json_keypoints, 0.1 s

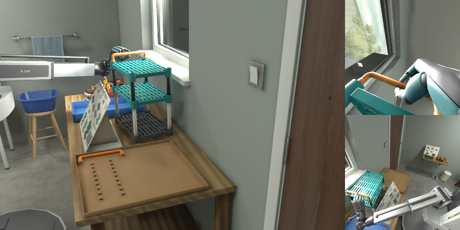R 741 369 420, 70 -71 2, 0 3 100, 1, tips 16 32 122, 16 63 122, 7 33 74, -7 29 66, -17 30 59. Base. Camera 618 -1507 738, 19 91 -36, 98 -21 -2
{"arm": {"points": [656.8, 454.0, 417.6, 741.3, 368.5, 409.2, 741.3, 369.1, 430.4], "thumb": [16.2, 31.5, 122.4], "index": [15.8, 62.8, 122.3], "middle": [7.1, 32.6, 73.9], "ring": [-7.1, 29.1, 66.4], "little": [-16.8, 30.5, 58.7]}, "base": [0.0, 0.0, 0.000]}

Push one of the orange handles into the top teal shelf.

{"arm": {"points": [656.8, 453.9, 418.1, 741.3, 368.3, 405.0, 741.4, 369.2, 435.4], "thumb": [15.2, 24.5, 122.4], "index": [14.8, 70.8, 123.3], "middle": [7.1, 33.6, 79.9], "ring": [-8.1, 29.1, 70.4], "little": [-16.8, 30.5, 60.7]}}
